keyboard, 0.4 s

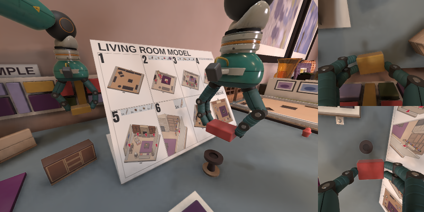R 146 125 232, 0 100 1, -62 0 78, 52, tips 0 -35 145, 12 34 147, -12 34 146. L -278 131 377, -1 100 1, -90 0 -44, 54, tips 0 36 145, 12 -38 147, -12 -32 146. Base. Camera 228, 0 33 94, 100 0 0

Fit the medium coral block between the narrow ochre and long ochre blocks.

R> a29 r2 s13 e6 x14 L> a36 r6 s71 e31 x15
